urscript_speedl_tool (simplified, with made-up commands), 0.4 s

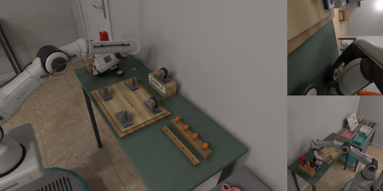R -282 643 1045, -40 71 58, -82 -1 -57, 24, tips 21 35 176, 22 100 178, 9 62 99, -14 57 89, -30 56 80. Base. Camera 665, -2 62 78, 100 3 0

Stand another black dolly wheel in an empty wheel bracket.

speedl(in_tool([-0.037, 0.001, -0.035, 0.00, 0.00, 0.00]), a=5)
rq_move(237)
set_thumb([0.001, 0.004, -0.001])
set_index([0.001, -0.004, -0.002])
set_middle([0.000, 0.000, -0.013])
set_ring([0.001, 0.003, -0.013])
set_little([-0.002, 0.003, -0.009])
set_base([0.000, 0.000, 0.000])
